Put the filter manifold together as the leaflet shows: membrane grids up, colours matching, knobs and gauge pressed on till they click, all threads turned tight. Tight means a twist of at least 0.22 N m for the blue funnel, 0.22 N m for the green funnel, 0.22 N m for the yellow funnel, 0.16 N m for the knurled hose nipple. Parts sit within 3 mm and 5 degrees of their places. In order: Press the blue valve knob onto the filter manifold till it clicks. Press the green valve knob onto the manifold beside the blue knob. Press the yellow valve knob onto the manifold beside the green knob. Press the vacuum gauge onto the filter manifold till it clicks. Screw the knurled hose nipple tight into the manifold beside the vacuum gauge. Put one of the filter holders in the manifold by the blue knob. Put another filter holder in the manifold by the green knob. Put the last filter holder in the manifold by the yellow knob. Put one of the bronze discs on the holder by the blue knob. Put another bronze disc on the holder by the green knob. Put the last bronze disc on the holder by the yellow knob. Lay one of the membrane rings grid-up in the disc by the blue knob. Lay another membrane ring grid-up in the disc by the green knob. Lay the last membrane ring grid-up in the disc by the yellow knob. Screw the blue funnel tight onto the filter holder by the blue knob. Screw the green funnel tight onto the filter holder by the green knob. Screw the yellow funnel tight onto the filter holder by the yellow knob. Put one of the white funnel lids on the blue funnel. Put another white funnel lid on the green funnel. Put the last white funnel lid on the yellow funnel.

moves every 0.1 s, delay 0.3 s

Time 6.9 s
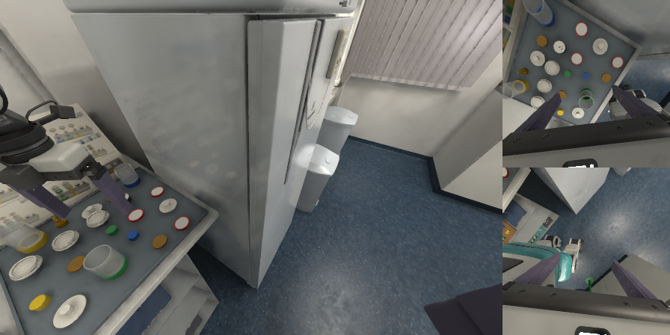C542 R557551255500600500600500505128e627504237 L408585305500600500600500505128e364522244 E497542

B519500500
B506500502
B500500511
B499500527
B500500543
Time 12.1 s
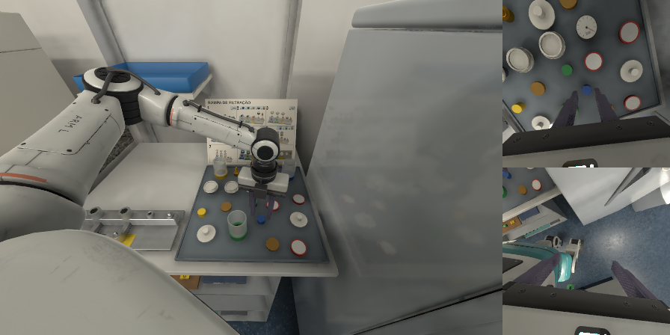C540 R560552216500600500585500447128e608505162 L506618330500600500597500474040e435525333 E531540

L501509500
L502517500
L501519500
L500516500
L500510500
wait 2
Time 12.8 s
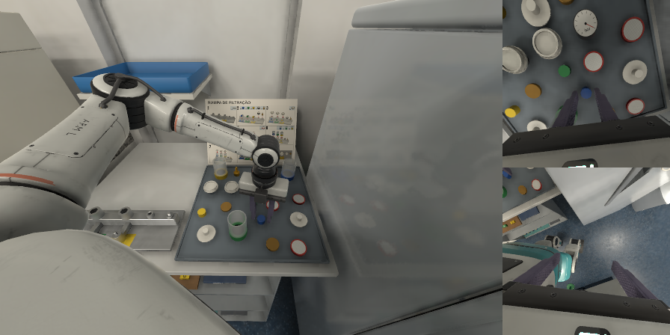C540 R560552216500600500585500447128e608505162 L506623330500600500597500474040e437528333 E531540

L500500500500500500460
hold
hold
hold
hold
hold
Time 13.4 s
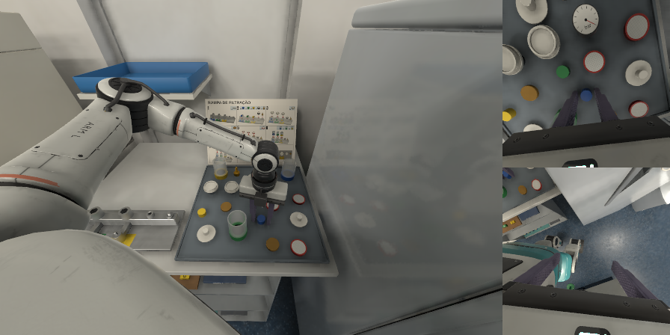C540 R560552216500600500585500447128e608505162 L506626330500600500597500474028e437530334 E531540

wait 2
L500486500
L500471500e495484497
L500458500e493477495
L496453499
L482458498500499500500
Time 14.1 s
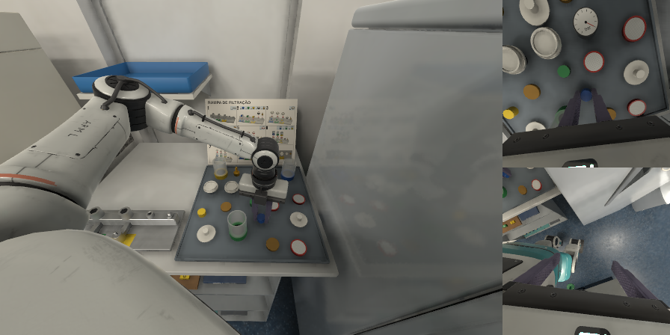C540 R560552216500600500585500447128e608505162 L507622330500600500597500474026e437529333 E531540

L465468496500498500500
L453482495500495500500
L448493494499493501500
L446500494499493501500e450511479
L446503495500493501500e448514474
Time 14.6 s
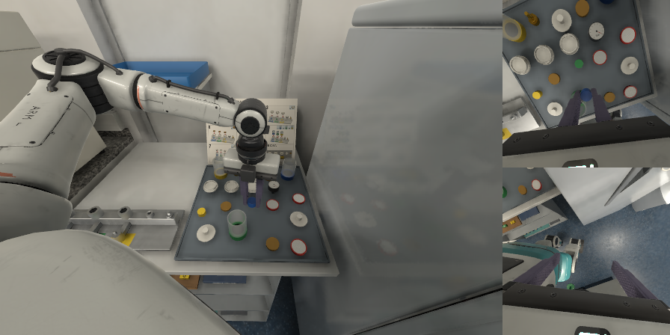C540 R560551216500600500585500447128e608505162 L496600329501600501597499476026e424519329 E531540

L446504494500494501500
L445504494499494501500
L445504494499494501500
L445504494500494502500
L445504495500494502500
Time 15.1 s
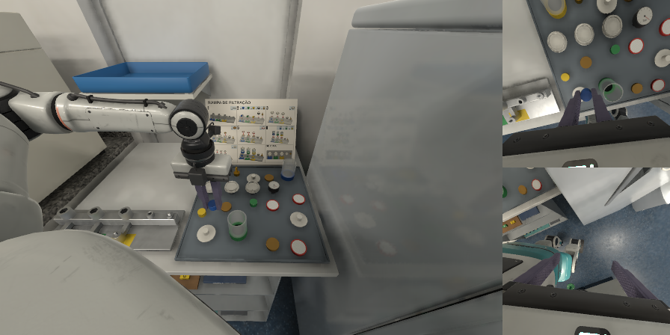C540 R560552216500600500585500447128e609505162 L467601326501600500599499488026e395527316 E531540

L445503495500494501500e473538447
L445504494500494501500e479535445
L446504494500494501500e484520446
L445504495499494502500e486505448
L444504494499493502500e489491450
